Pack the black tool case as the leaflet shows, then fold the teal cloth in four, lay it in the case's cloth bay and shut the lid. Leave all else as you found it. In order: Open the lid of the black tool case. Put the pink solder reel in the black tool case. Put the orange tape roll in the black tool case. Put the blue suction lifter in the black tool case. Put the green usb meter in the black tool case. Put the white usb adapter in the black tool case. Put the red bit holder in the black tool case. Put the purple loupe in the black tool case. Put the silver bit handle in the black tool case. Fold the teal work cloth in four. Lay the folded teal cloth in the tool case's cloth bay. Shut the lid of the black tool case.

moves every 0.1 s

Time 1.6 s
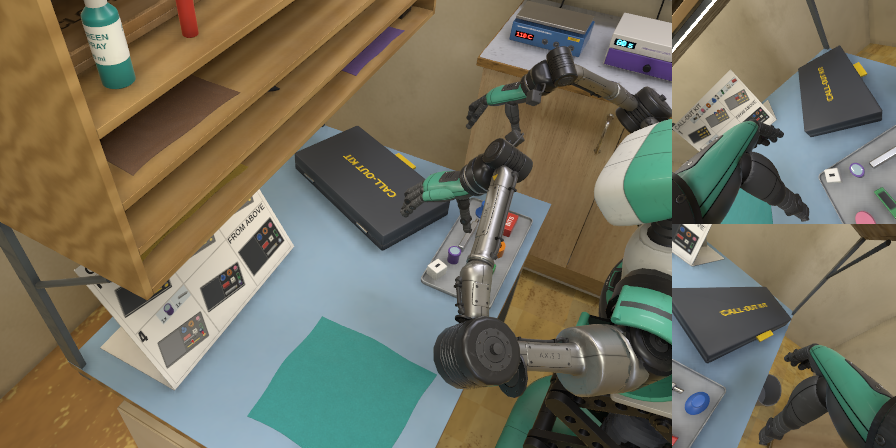C545 R593712536501600500415501553096t515488623i521606624m504606625r487607622l472604602e683707547 L551705458500600500585500448096t515512623i521394624m504394625r487393622l472396602e551684367

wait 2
L500501500
R500501500e503496499 Le501497498
Re506492498 Le502494497
Re507490497 Le503492496
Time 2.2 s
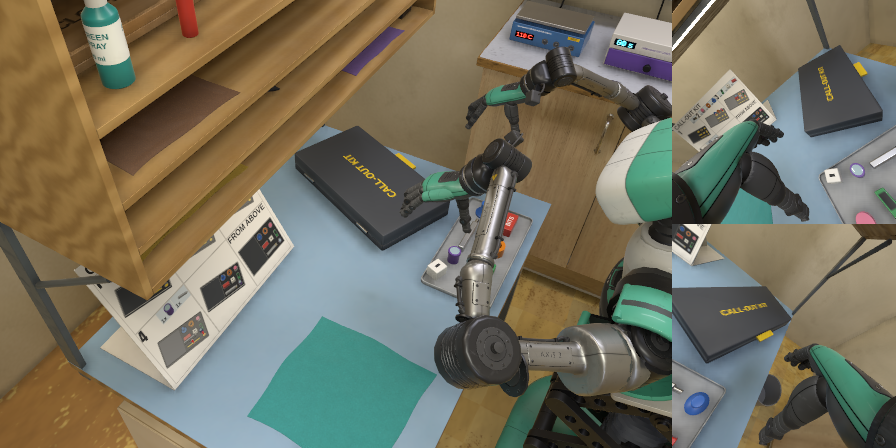C545 R592713536501600500415501553096t515488623i521606624m504606625r487607622l472604602e685705547 L551706458500600500585500448096t515512623i521394624m504394625r487393622l472396602e551683366

Re507490496 Le503491496
Re508488496 L500501500e504490496
Re509486496 Le504489495
R500502500e509485496 Le504488495
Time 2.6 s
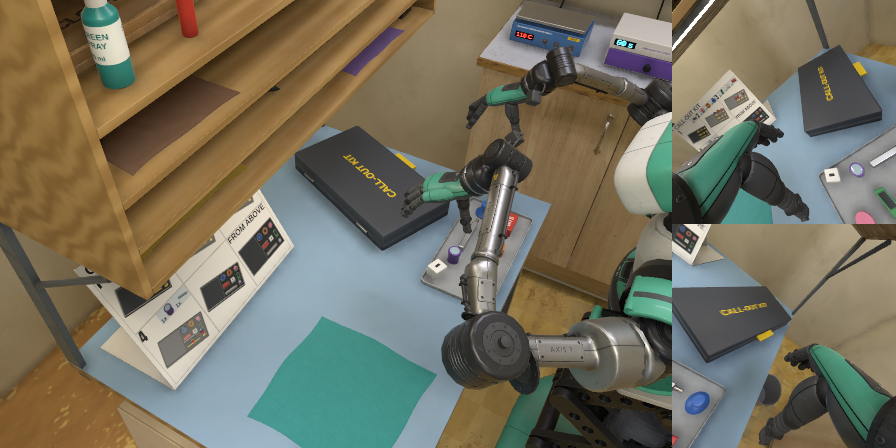C545 R593713536501600500415501553096t515488623i521606624m504606625r487607622l472604602e688700545 L551706458500600500585500448096t515512623i521394624m504394625r487393622l472396602e553678364

Re509483495 Le505486495
Re509483495 L501501499e505486495
R500500500e509482495 L501501499e505485495
Re508482495 Le505485496
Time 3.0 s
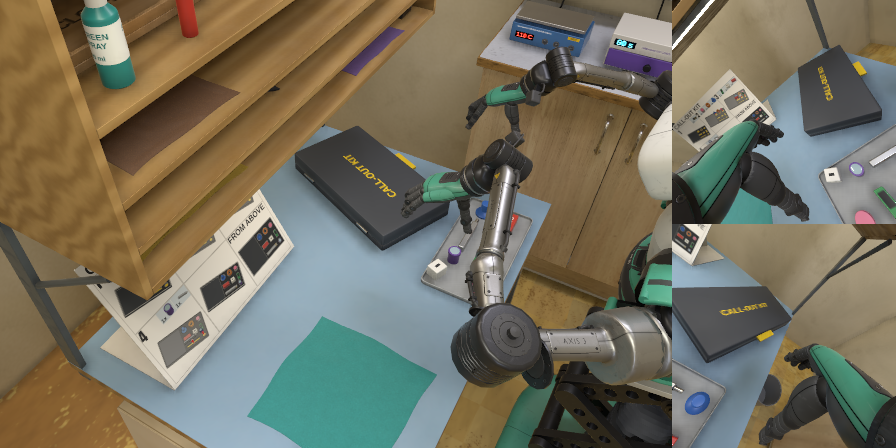C545 R593713536501600500415501553096t515488623i521606624m504606625r487607622l472604602e692693543 L551706458500600500585500448096t515512623i521394624m504394625r487393622l472396602e555672362

Re508481495 Le505484496
R500500500e508481495 Le505484496
Re507481495 Le505484497
Re506481495 Le505484497
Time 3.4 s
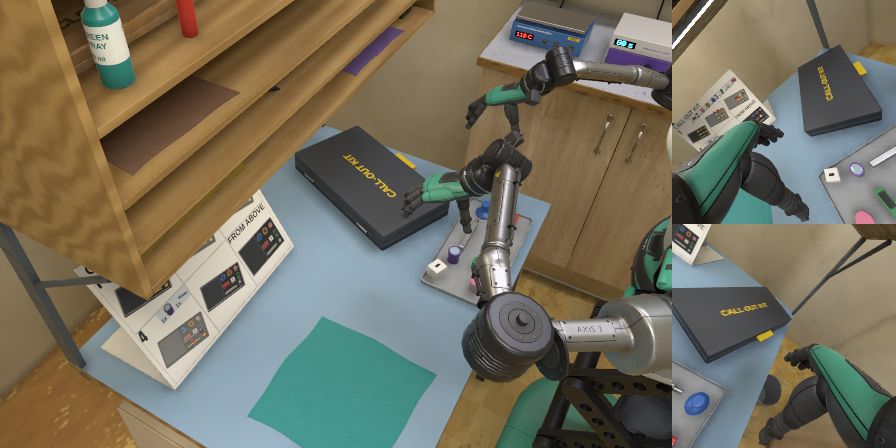C545 R593713536501600500415501553096t515488623i521606624m504606625r487607622l472604602e695684541 L551706458500600500585500448096t515512623i521394624m504394625r487393622l472396602e557665361

Re506481496 L501500499e505484497
R500500500e505483496 Le504485498
Re504484496 Le504485499
Re504483496 Le504484499
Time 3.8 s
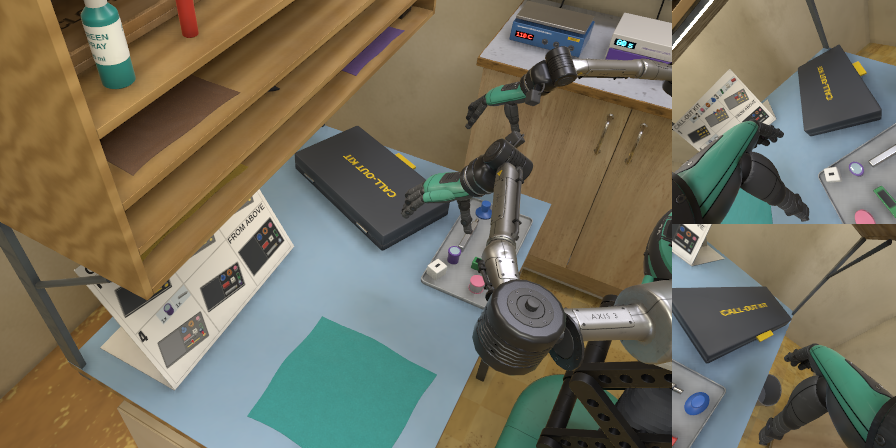C545 R593713536501600500415501553096t515488623i521606624m504606625r487607622l472604602e697677539 L551706458500600500585500448096t515512623i521394624m504394625r487393622l472396602e559658360

R500499500e503482496 Le504485499
Re503484497 Le503486500
Re502486497 Le503487500
R500500500e502489497 L501500500e502490500
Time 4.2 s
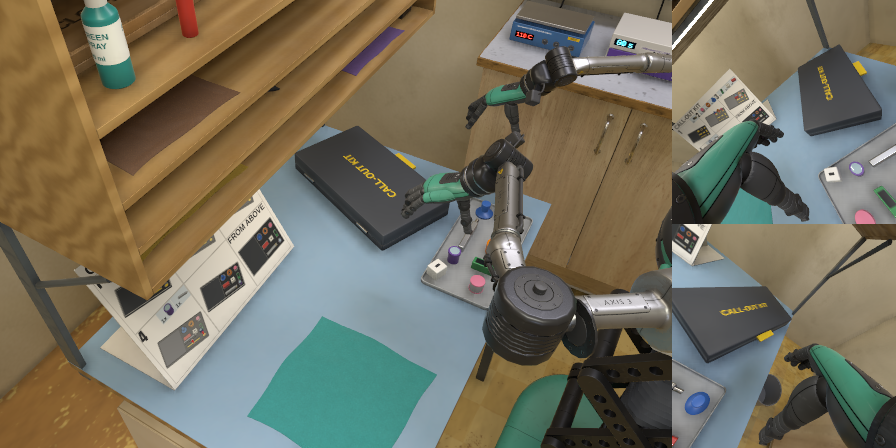C545 R593713536501600500415501553096t515488623i521606624m504606625r487607622l472604602e698670538 L551706458500600500585500448096t515512623i521394624m504394625r487393622l472396602e560652360

Re502489498 L500498500e502490500
Re501491498 Le502493500
R500498500
Re501494499 L500498500e501494500
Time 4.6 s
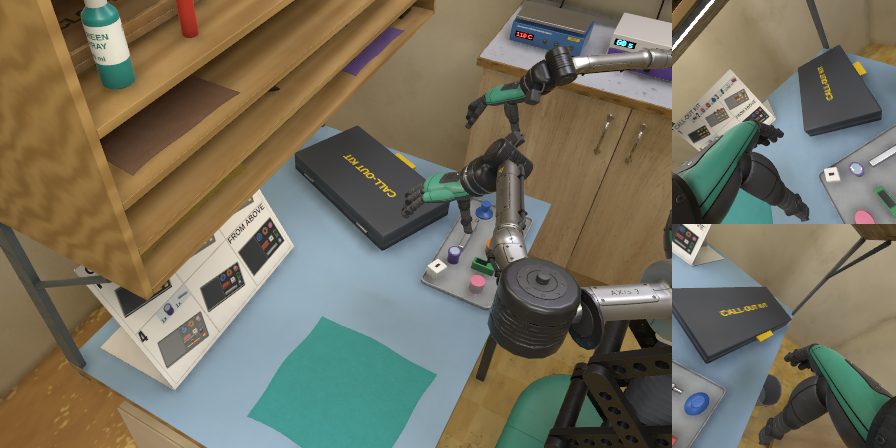C545 R593712536501600500415500553096t515488623i521606624m504606625r487607622l472604602e698666537 L551705458500600500585500448096t515512623i521394624m504394625r487393622l472396602e561648360

Le501495501
hold
hold
hold
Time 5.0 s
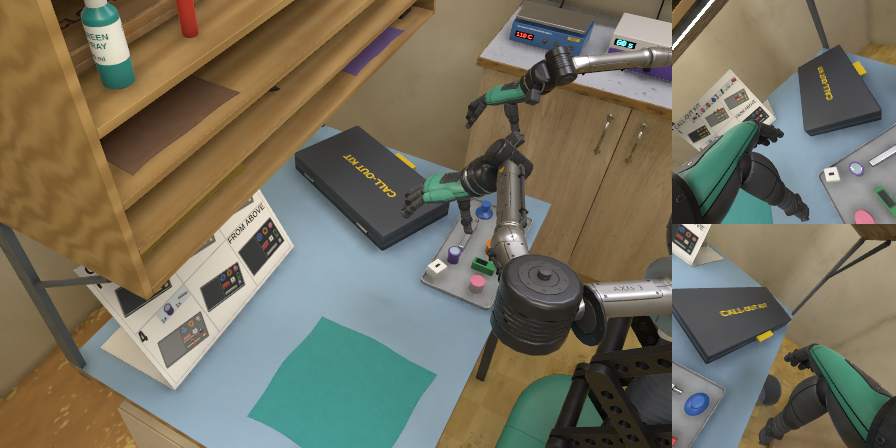C545 R593713536501600500415501553096t515488623i521606624m504606625r487607622l472604602e698664537 L551706458500600500585500448096t515512623i521394624m504394625r487393622l472396602e561647360

L500498500
hold
hold
R500499499499500500500
R499500497497501501500
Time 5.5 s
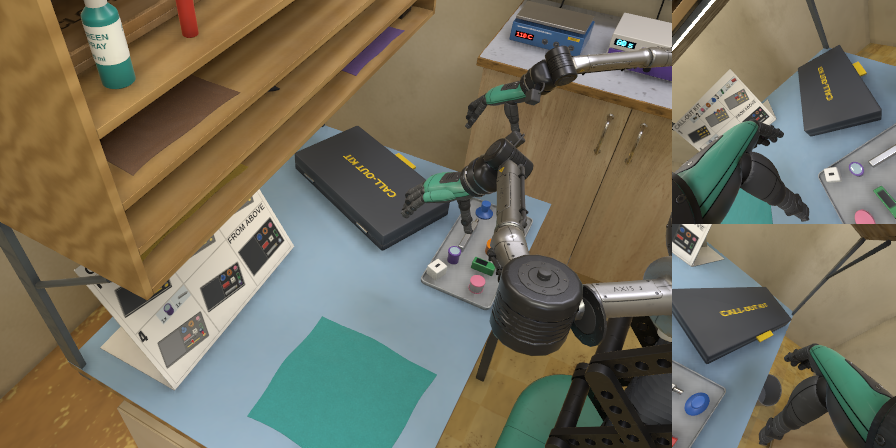C545 R593713536501600500415501553096t515488623i521606624m504606625r487607622l472604602e698664537 L551705458500600500585500448096t515512623i521394624m504394625r487393622l472396602e561647360

R498502493494502502500
R497505487490503502500
R495506481486504503500
R493506476481506504500e499511498
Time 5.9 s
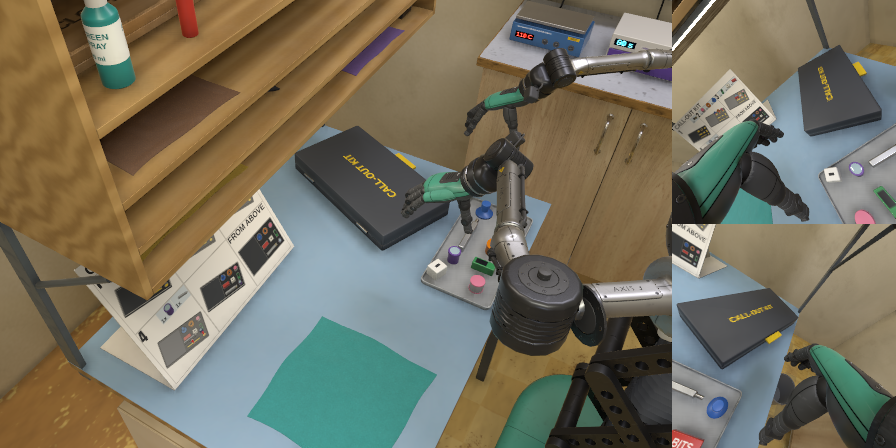C545 R591715530497599485417506556096t515488623i521606624m504606625r487607622l472604602e698666536 L551705458500600500585500448096t515512623i521394624m504394625r487393622l472396602e561647360

R492506471476508504500e498515497
R491504467472509505500e499514497
R490500464468512505500e500512497
R489495462464514504500e500514496
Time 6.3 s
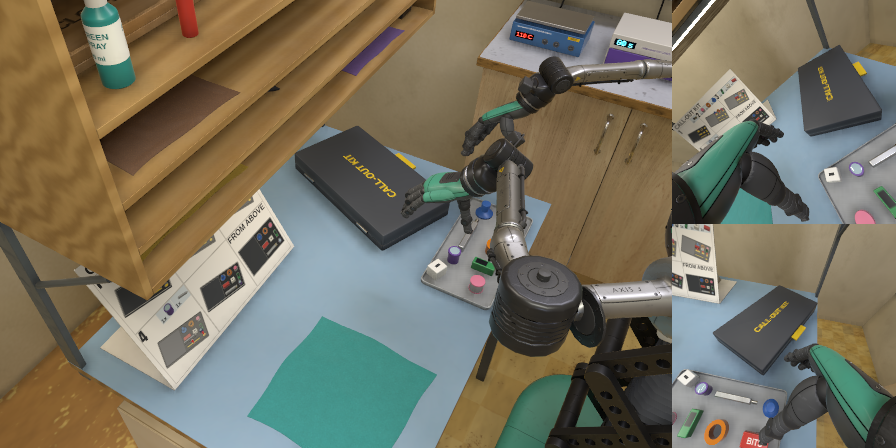C545 R587716514486584448425526561096t515488623i521606624m504606625r487607622l472604602e698672535 L551706458500600500585500448096t515512623i521394624m504394625r487393622l472396602e561647360

R488489463460516503500e501516494
R488482466456518502500e503517493
R488475471452520501500e505519492
R489469479449521500500e506519492
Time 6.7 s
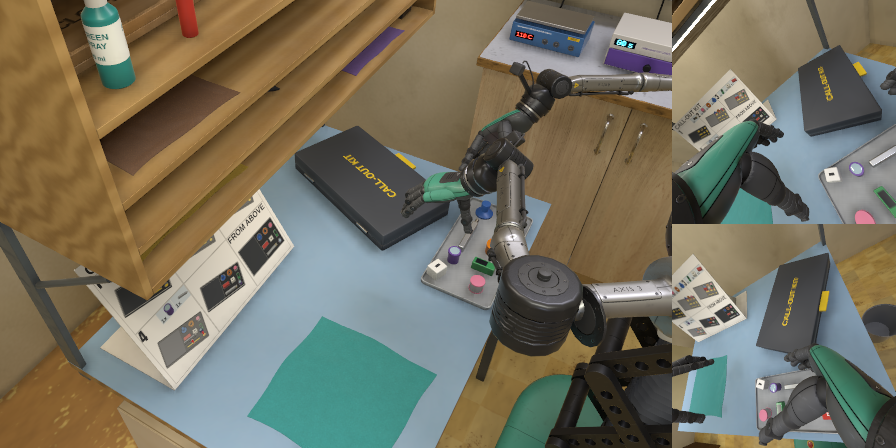C545 R581707498464536414440562551096t515488623i521606624m504606625r487607622l472604602e699679532 L551705458500600500585500448096t515512623i521394624m504394625r487393622l472396602e561647360

R489464489446521498500e508517491
R490460499443521496500e508517490
R492460512440521494500e510517489
R495463524437520493500e512518488
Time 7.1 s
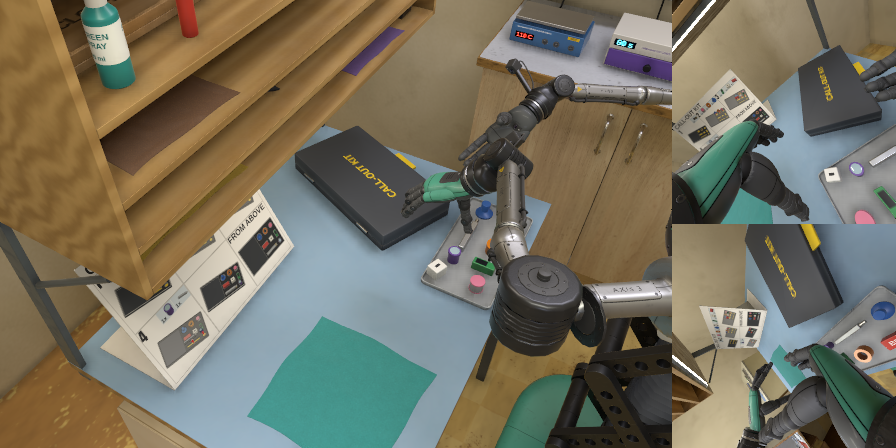C545 R575688498436468430455589500096t515488623i521606624m504606625r487607622l472604602e702687528 L551705458500600500585500448096t515512623i521394624m504394625r487393622l472396602e561647360

R499468536435519493500e514517487
R503476546433518492500e516517485
R508485554432517492500
R514496559431515493500
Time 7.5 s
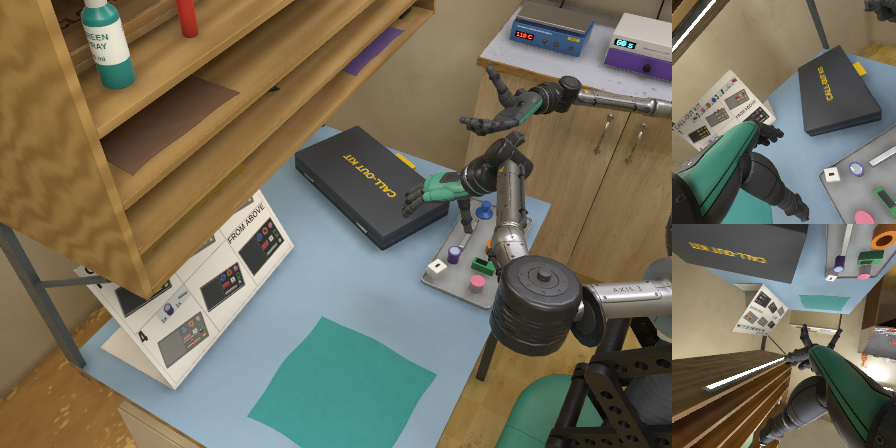C545 R575676520418442504456558432096t515488623i521606624m504606625r487607622l472604602e709693522 L551705458500600500585500448096t515512623i521394624m504394625r487393622l472396602e561647360

R519508561430514495500
R524517560430513497500
R529525556431512498500
R534531551432512500500
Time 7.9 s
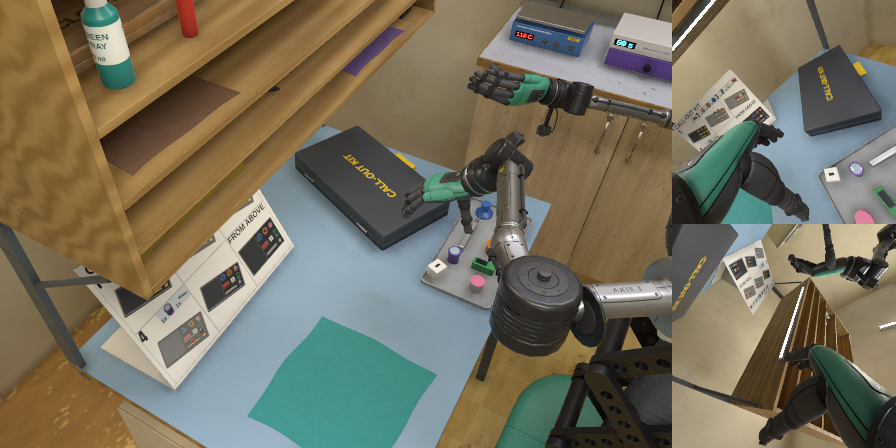C545 R586685549423488562441477422096t515488623i521606624m504606625r487607622l472604602e718698515 L551705458500600500585500448096t515512623i521394624m504394625r487393622l472396602e561647360

R538535545434512503500
R540537537436512505500
R541537530439512507500
R542534524442512509500
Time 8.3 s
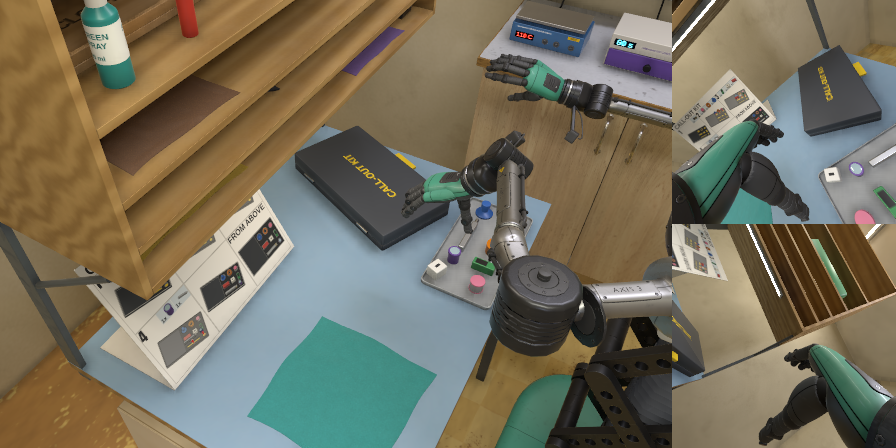C545 R604703566433547557436424487096t515488623i521606624m504606625r487607622l472604602e728699507 L551705458500600500585500448096t515512623i521394624m504394625r487393622l472396602e561647360

R542531518446512509500
R540527513449512510500e519498482
R538523509453512510500e517499482
R536518505457511510500e516497484
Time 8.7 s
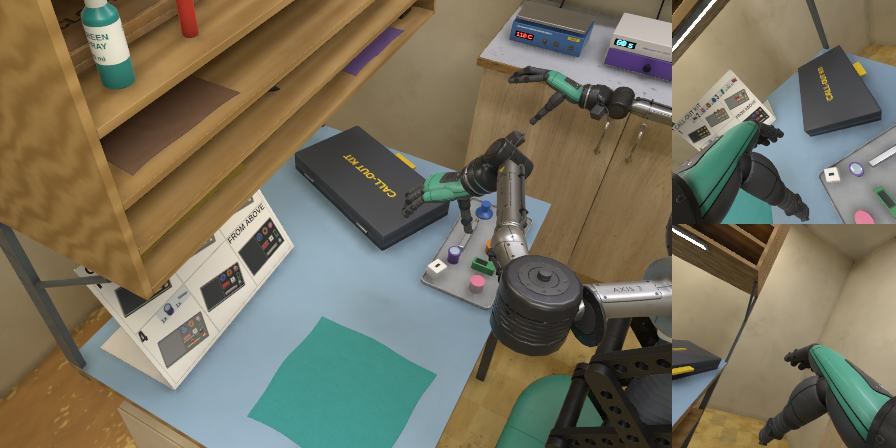C545 R622717571431569522453433558096t515488623i521606624m504606625r487607622l472604602e737697501 L551705458500600500585500448096t515512623i521394624m504394625r487393622l472396602e561647360

R533514503461510510500
R530510502466510510500
R526508501470509509500
R523505500473508508500e510495490
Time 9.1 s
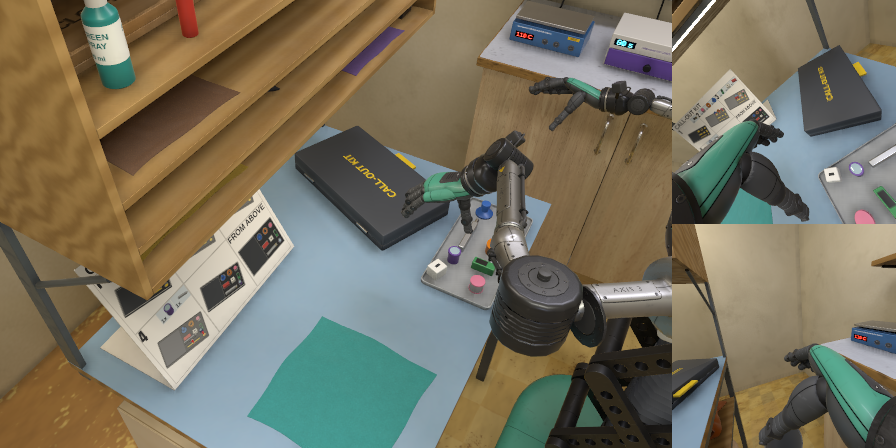C545 R635721571422562498472469591096t515488623i521606624m504606625r487607622l472604602e743695495 L551705458500600500585500448096t515512623i521394624m504394625r487393622l472396602e561647360

R520503500477507507500e509494492
R516501500482506506500e508495493
R513501499486505505500e506496495
R509501499490504503500e505496496
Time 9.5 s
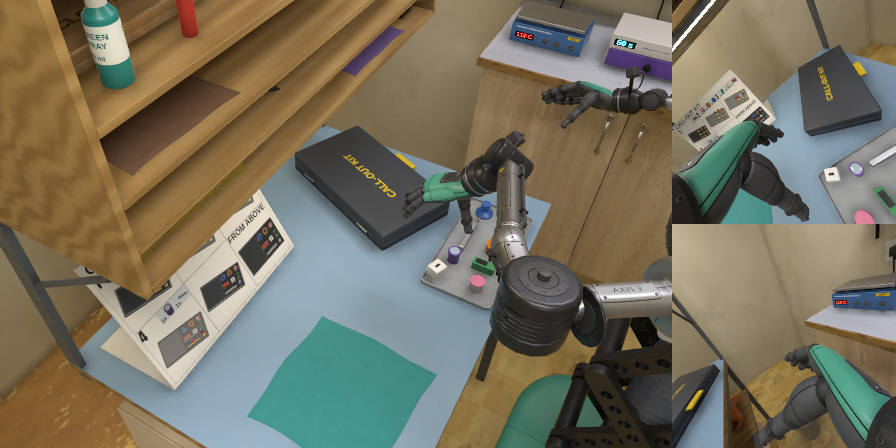C545 R643722570416552489484495599096t515488623i521606624m504606625r487607622l472604602e746692492 L551705458500600500585500448096t515512623i521394624m504394625r487393622l472396602e561647360

R505499500494502502500e503497498
R502500500
R501500500499500500500
hold
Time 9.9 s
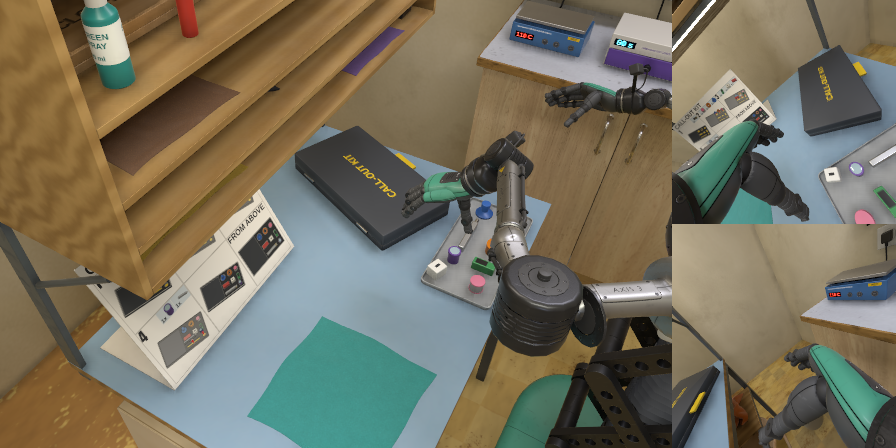C545 R644722570414550488486500599096t515488623i521606624m504606625r487607622l472604602e747692491 L551705458500600500585500448096t515512623i521394624m504394625r487393622l472396602e561647360

hold
R500500500
B501499504
B505498515
B511496530
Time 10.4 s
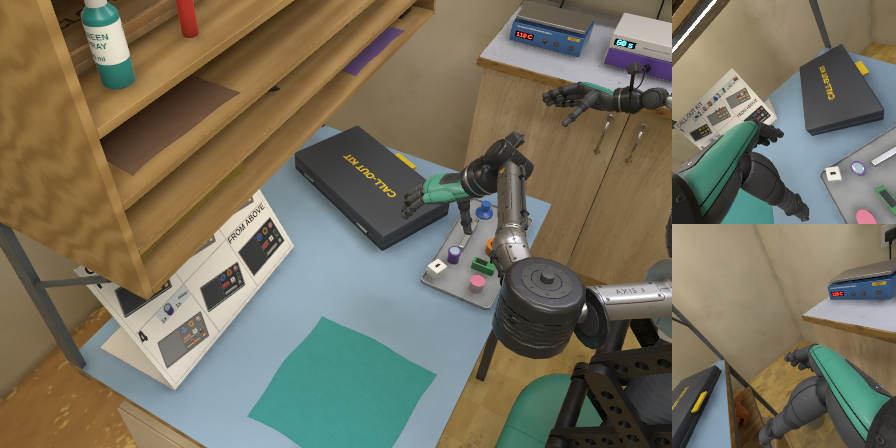C545 R641722570415550486484500599096t515488623i521606624m504606625r487607622l472604602e745692494 L550705456500600500586500450096t515512623i521394624m504394625r487393622l472396602e562647359

B516493544
B519491556
B522491564
B525491569
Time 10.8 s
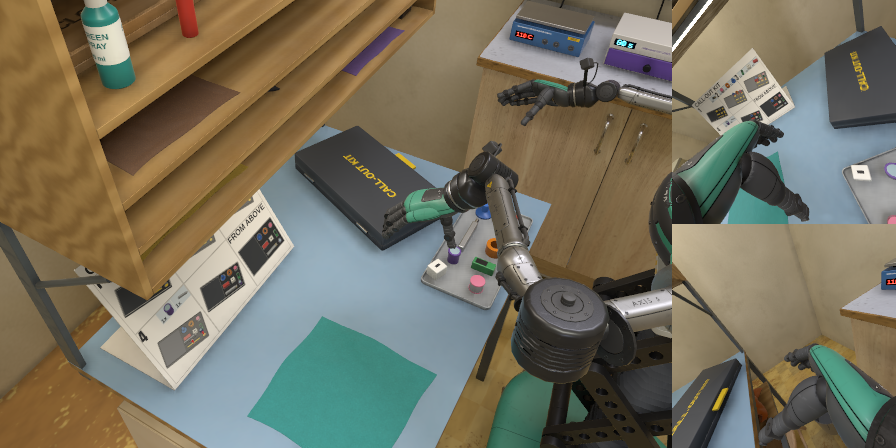C545 R610722571418550472468500595096t515488623i521606624m504606625r487607622l472604602e726692512 L540705444500600500593500464096t515512623i521394624m504394625r487393622l472396602e567647350

B525490571
B524490569
B522491563
B519492555
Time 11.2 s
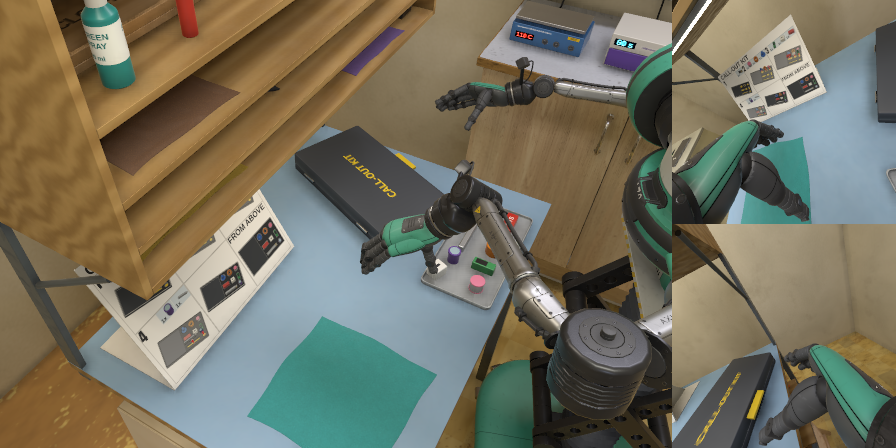C545 R572722565426550456449500586096t515488623i521606624m504606625r487607622l472604602e698692531 L529705426500600500599500484096t515512623i521394624m504394625r487393622l472396602e575647339

B515494543
B510496529
B505498514
hold
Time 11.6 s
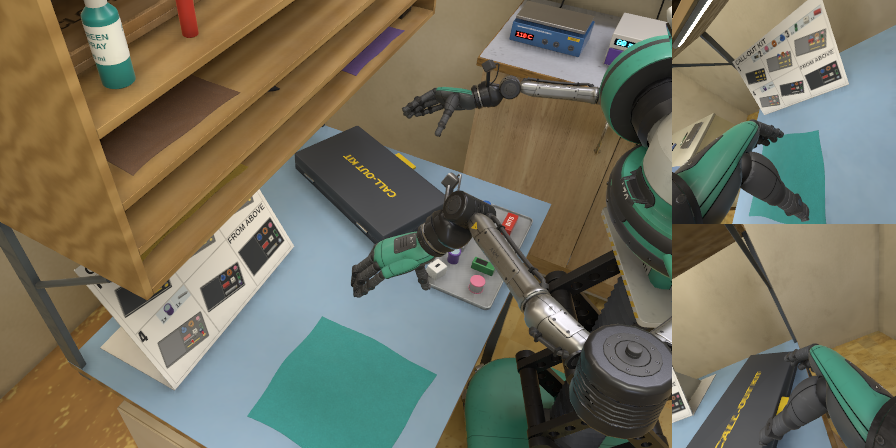C545 R556722559430550449441500581096t515488623i521606624m504606625r487607622l472604602e684692537 L525706416500600500600500493096t515512623i521394624m504394625r487393622l472396602e580647335

hold
hold
hold
hold
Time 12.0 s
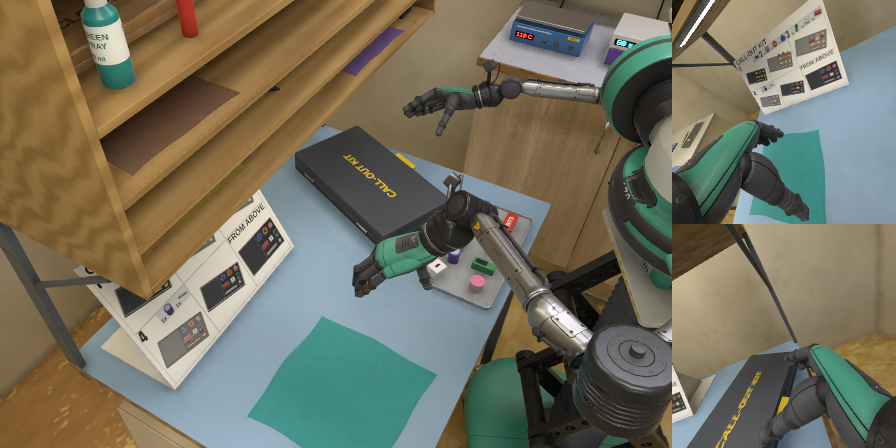C545 R556722559430550449441500581096t515488623i521606624m504606625r487607622l472604602e684692537 L526705416500600500600500493096t515512623i521394624m504394625r487393622l472396602e580647335

R499512499t500503501i500497501m500496500r500496500l500497502
R498525499t500511503i500494502m500497501
R498534499t500502500i500499500m500498500r500499500l500499501
R497536498t500508502i500495501m500497500r500499500
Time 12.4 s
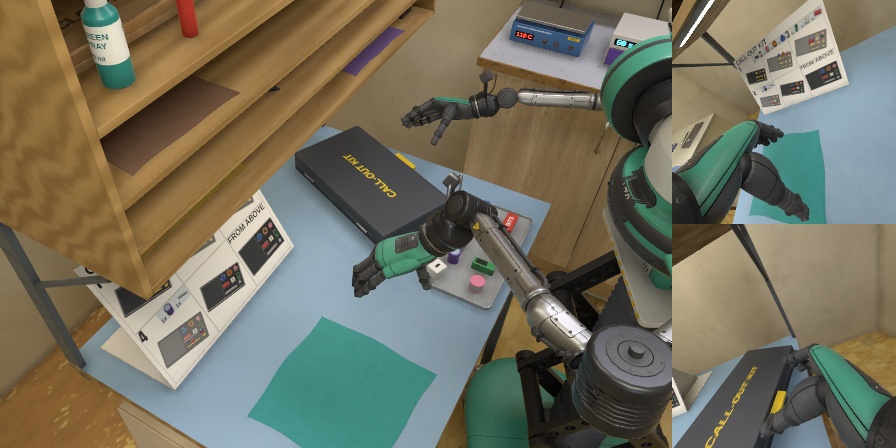C545 R555731558430550449441500581093t515495625i521601626m504603626r488603622l472602604e682694536 L526705416500600500600500493096t515512623i521394624m504394625r487393622l472396602e580647335

R496531497t500497499i500501499m500499499
R495521497r500499500
R497511498m500501500
hold
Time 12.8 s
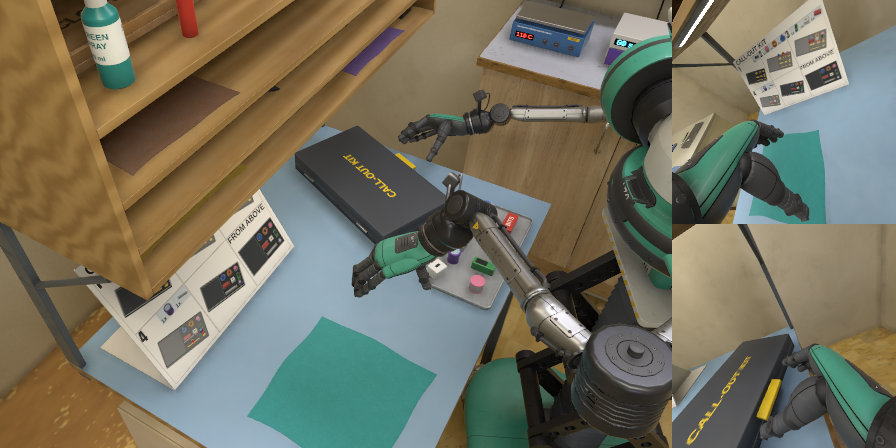C545 R554741557430550449441500581093t515492624i521598627m504602625r488603622l472601604e679698535 L526705416500600500600500493096t515512623i521394624m504394625r487393622l472396602e580647335

Rt500499500
R500500500
hold
hold
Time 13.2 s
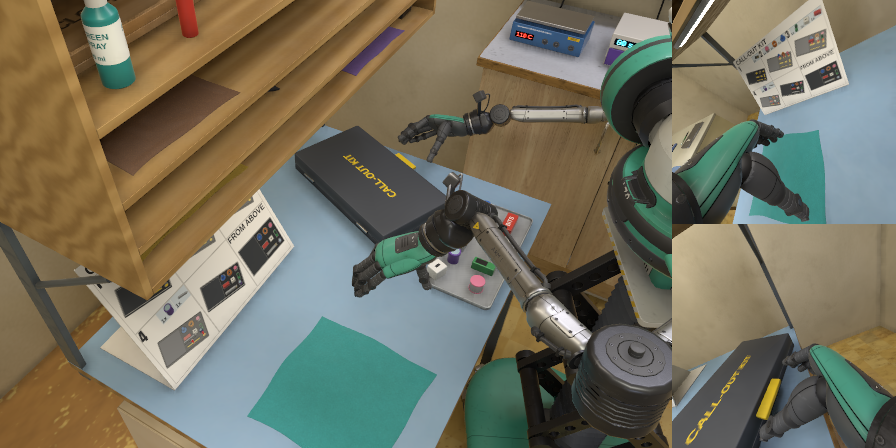C545 R554741557430550449441500581094t515491624i521598627m504603625r488603622l472601604e678698535 L526705416500600500600500493096t515512623i521394624m504394625r487393622l472396602e580647335

hold
Ri499505499m500493500r500499500
Rt500499500i497506498m500475494r500481499l501492503
Rt500497499i496506498m501452475r501451485l503466504
Rt500497499i496504498m502452455r502444460l507442484
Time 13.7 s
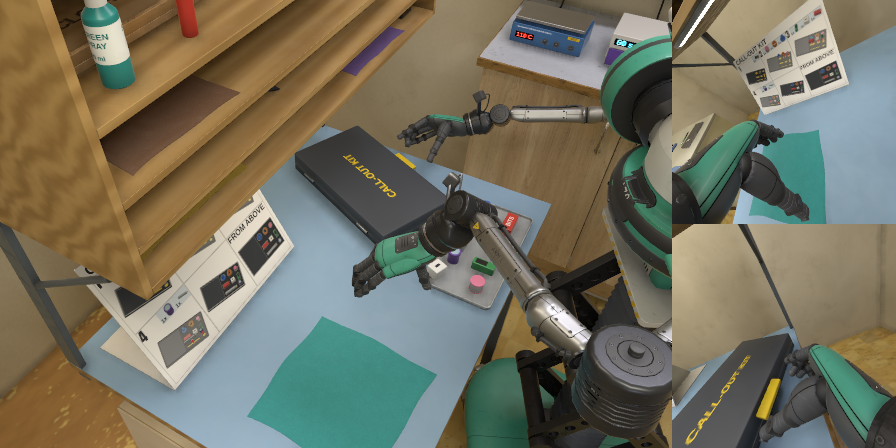C545 R554741557430550449441500581083t515490624i518604625m505572616r488576619l474587610e678698535 L526705416500600500600500493096t515512623i521394624m504394625r487393622l472396602e580647335

Rm501472462r502464448l506450456
Rl503478454
Rm501498493
Rm501499495r500500496l500501494
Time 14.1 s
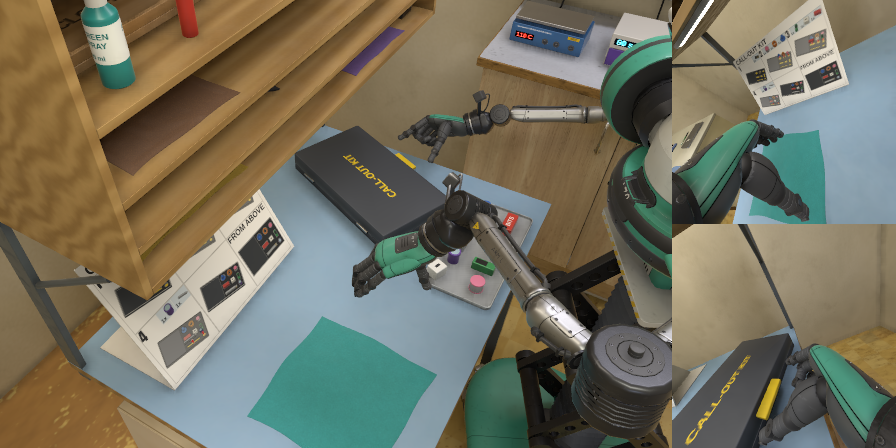C545 R554741557430550449441500581070t515488623i516602625m506544578r490541567l478538562e679698535 L526705416500600500600500493096t515512623i521394624m504394625r487393622l472396602e580647335

Rl501500498
Rm500500498
hold
R498503498l500501499
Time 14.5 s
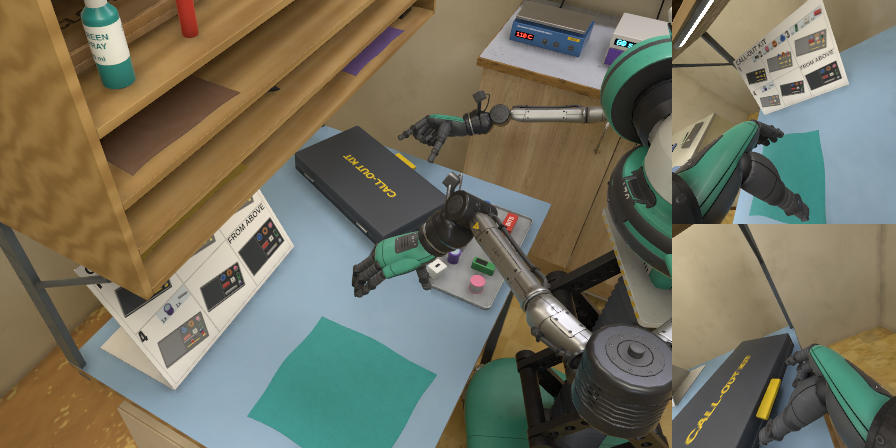C545 R554742557430550449441500581070t515488623i516602625m506543574r490540566l479538560e678698535 L526705416500600500600500493096t515512623i521394624m504394625r487393622l472396602e580647335

R495510495500501500500
R492513493
R490511492e491505500
R490510493e491505500
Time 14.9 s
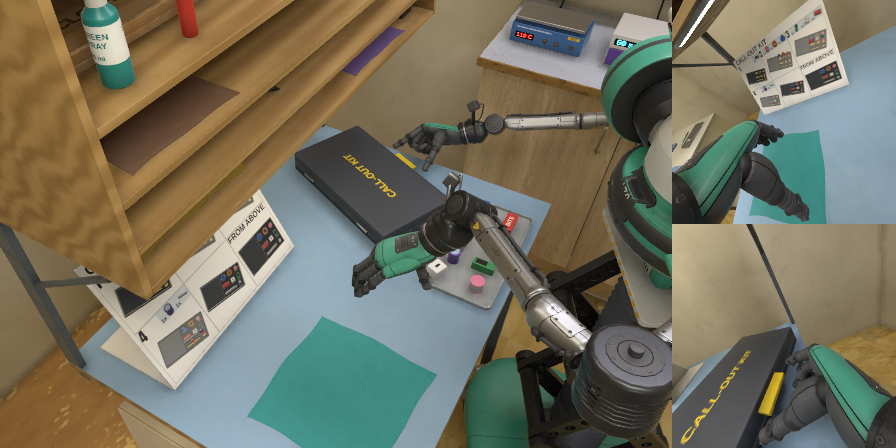C545 R550747553430550450442500581070t515488623i516602625m506543574r490541566l479539560e676700534 L526705416500600500600500493096t515512623i521394624m504394625r487393622l472396602e580647335

R491508493e492506499
R494505495
R497502498
hold
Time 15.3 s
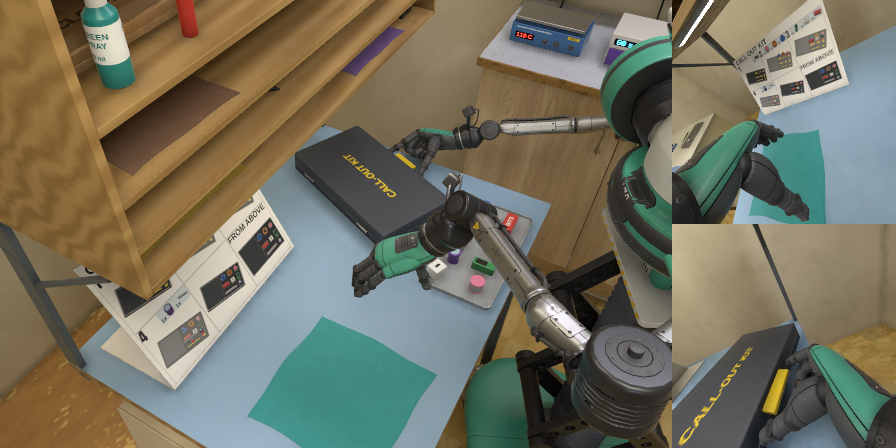C545 R547749552430550450442500581070t515488623i516602625m506543574r490541566l479539560e673702534 L526705416500600500600500493096t515512623i521394624m504394625r487393622l472396602e580647335

hold
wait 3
Rt500506501i499498500
Rt500512501i499493500
Rt500515501i500490500
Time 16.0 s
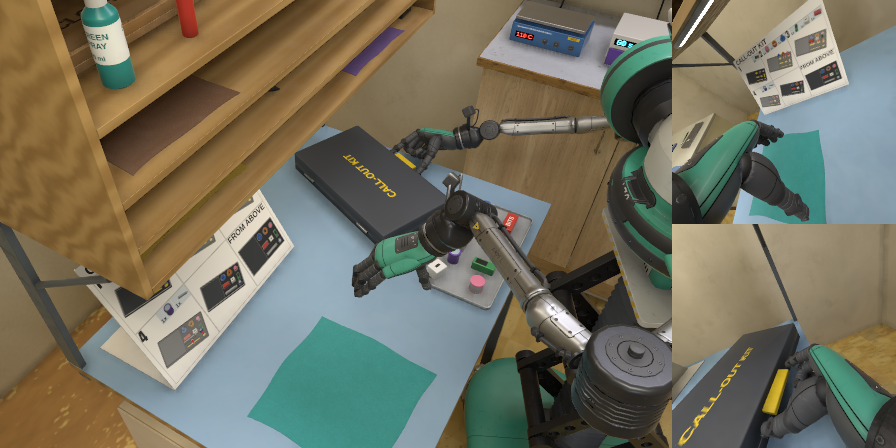C545 R547749552430550450442500581057t515497624i515595626m506543574r490541566l479539560e673702534 L526705416500600500600500493096t515512623i521394624m504394625r487393622l472396602e580647335

Rt500513500i500492499
Rt500512500i500491500
Rt500502500i500499500
Rt500507500i500495500m500500499l500500499
Rt501519499i501484499m500500497r500500497l500500498
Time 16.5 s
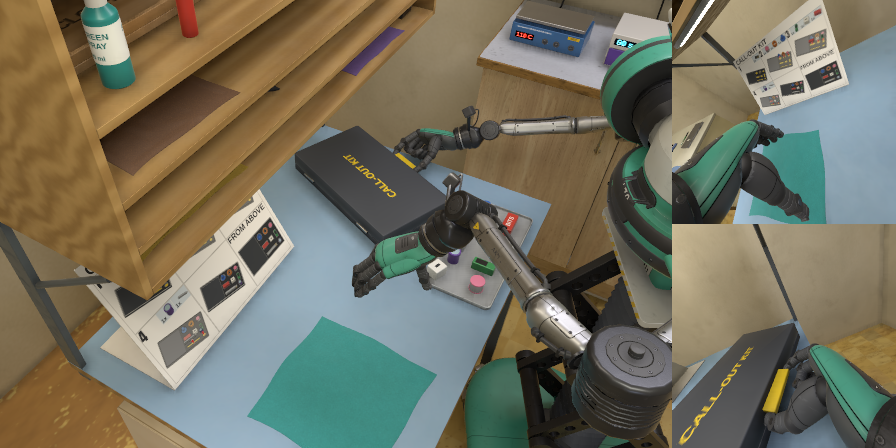C545 R548749552430550450442500581045t515505624i515587625m506543574r490540566l478539559e673702534 L526705416500600500600500493096t515512623i521394624m504394625r487393622l472396602e580647335

Rt502531496i502472497l501500497
Rt502534495i503471496m500500497r500500497
Rt502537494i503468495m500500497r500500497l501501497
Rm500500497
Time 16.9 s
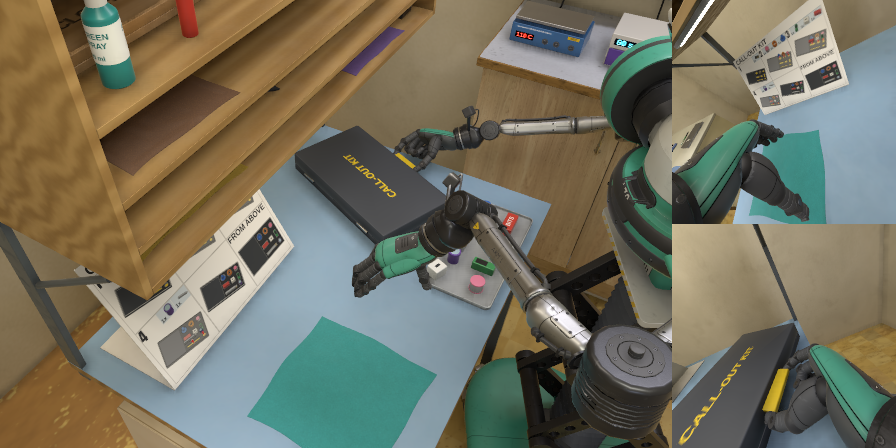C545 R548749552430550450442500581043t515507624i515585625m506543569r490540561l479540555e673702534 L526705416500600500600500493096t515512623i521394624m504394625r487393622l472396602e580647335

Rm500500497r500500497l500500498
R500496500500500501500m500500497r500501497l500500498
R499492499499500502500
R498486499497500504500m500500497r500501497l500501498
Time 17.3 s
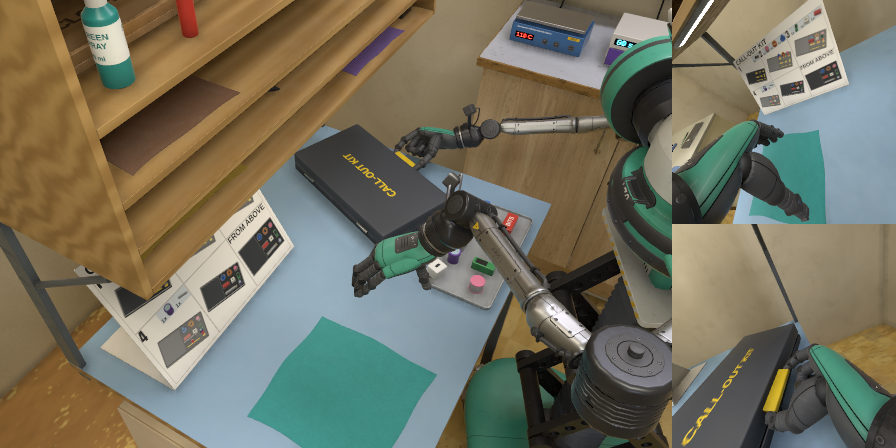C545 R547747551429548449442500582043t515507624i515585625m506543566r490541558l479540553e673702534 L526705416500600500600500493096t515512623i521394624m504394625r487393622l472396602e580647335

R498479498496500505500
R495471496496500506500
R492464493496500507500m500501498r500501499l500501499
R488459490496500507500
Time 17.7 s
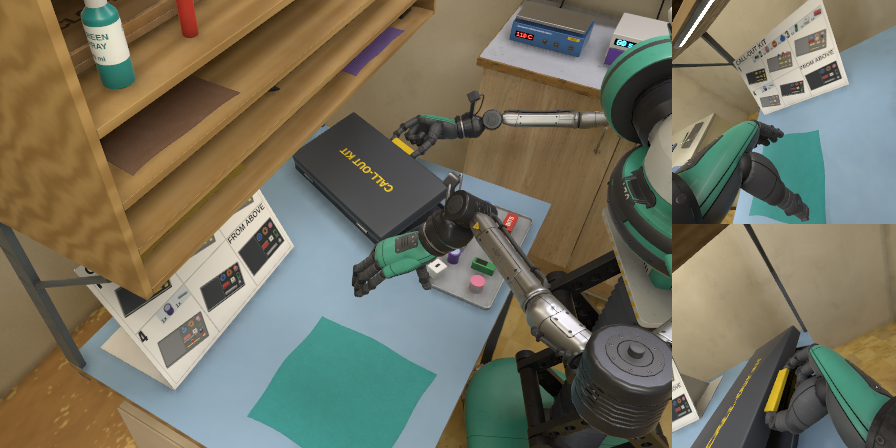C545 R545733550425538447442500582043t514507624i515586626m506544563r490542556l478542551e675701534 L526705416500600500600500493096t515512623i521394624m504394625r487393622l472396602e580647335

R484458488496500506500
R480459485
R477461483499499503500
R475464482
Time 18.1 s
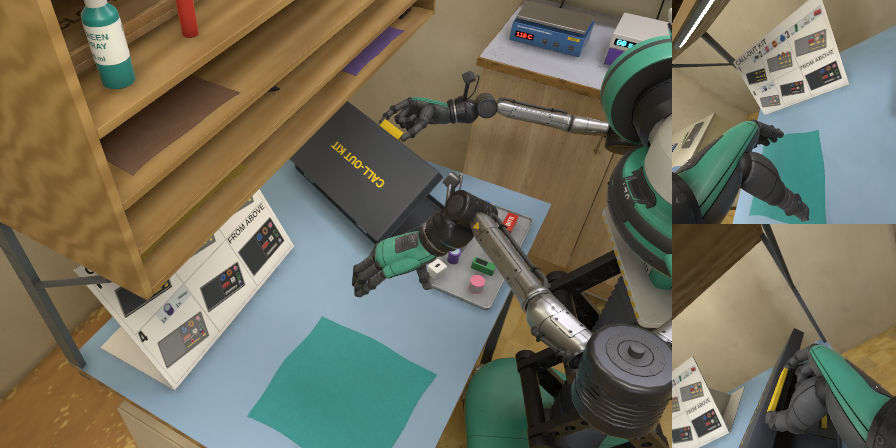C545 R535716543423533445442500581043t515508624i515586626m506544563r490542556l478542551e669708529 L526705416500600500600500493096t515512623i521394624m504394625r487393622l472396602e580647335

R473468480
R470471479500501500500
R468474477501501499500
R466478476
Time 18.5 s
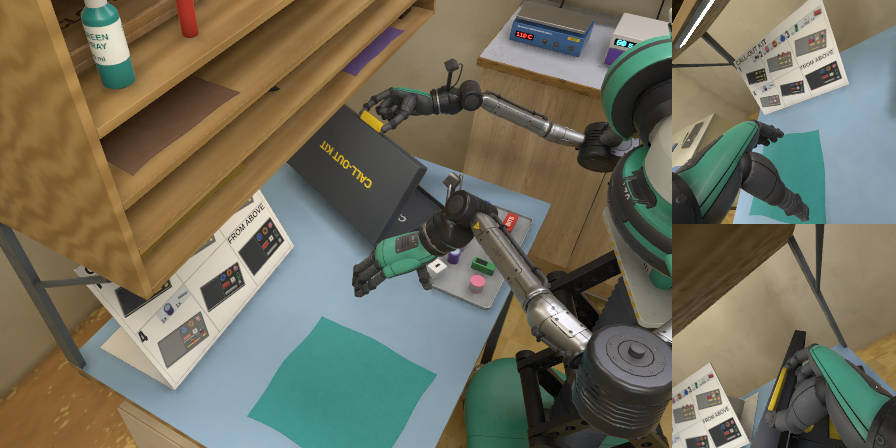C545 R522703533423534446442500582043t515508624i515586626m506544563r490542556l478542551e654715524 L526705416500600500600500493096t515512623i521394624m504394625r487393622l472396602e580647335

R465482476501500499500
R464487475501500498500
R463491475
R465496477501500499500
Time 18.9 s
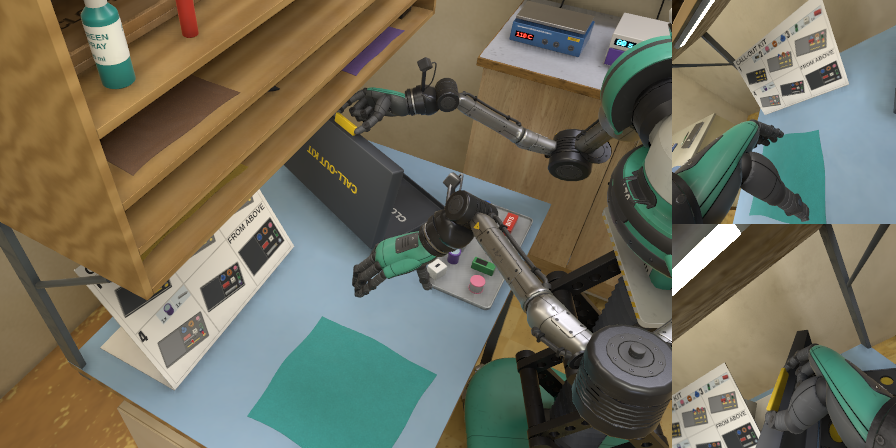C545 R506698522424536446442501581043t515507624i515586626m506544563r490542556l478542551e635716519 L526705416500600500600500493096t515512623i521394624m504394625r487393622l472396602e580647335

R469499480
R473502483
R477504486
R481505489500501501500
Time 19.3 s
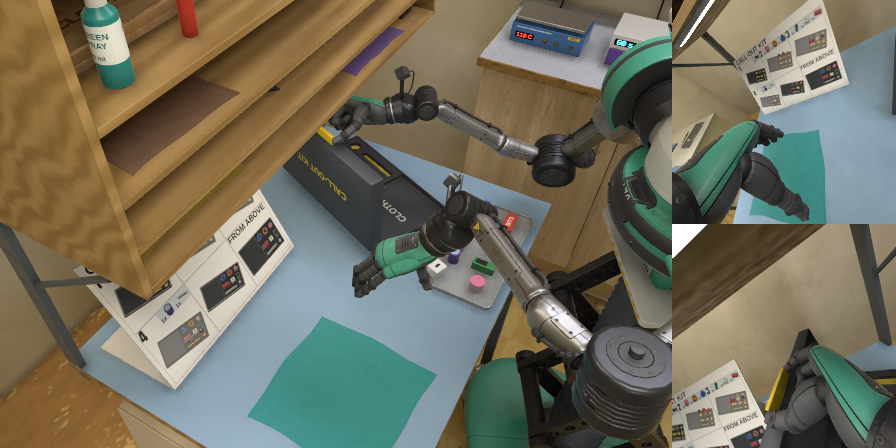C545 R495698514424536446442500581043t516507624i516585626m506544563r490542556l478542551e624716513 L526705416500600500600500493096t515512623i521394624m504394625r487393622l472396602e580647335

R484505491
R487505493
R489505495499500501500
R492505497
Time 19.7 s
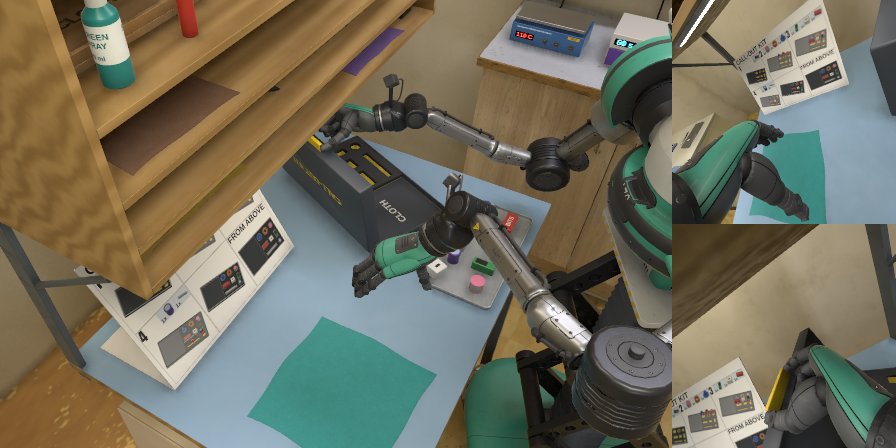C545 R489700510424535446442500581043t516507625i516585626m506544563r490542556l478542551e619715509 L526705416500600500600500493096t515512623i521394624m504394625r487393622l472396602e580647335

R494504498
R496504499
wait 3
R501502503t501522498i501480498
Rt500504500i500497500
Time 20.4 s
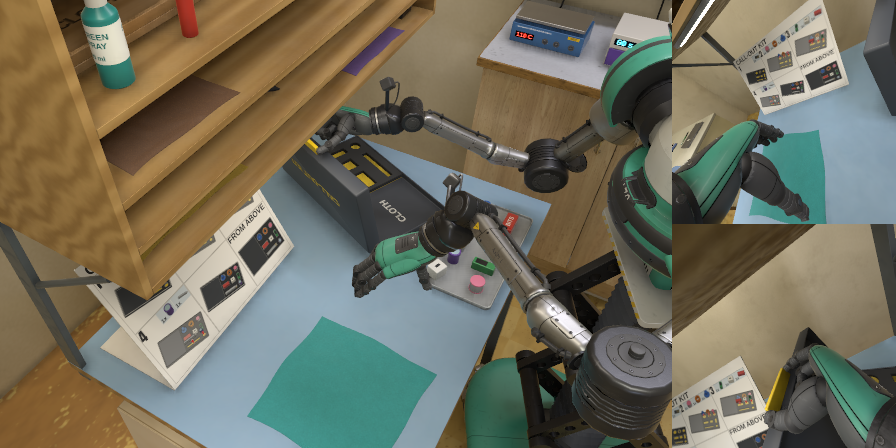C545 R488701509424535446442500581043t516507625i516586626m506544563r490542556l478542551e618715508 L526705416500600500600500493096t515512623i521394624m504394625r487393622l472396602e580647335

R502501504t500499500i500501500
Rt500499500i500501500
R502500503t499499500i500502500
R503499503t499499500i500503500
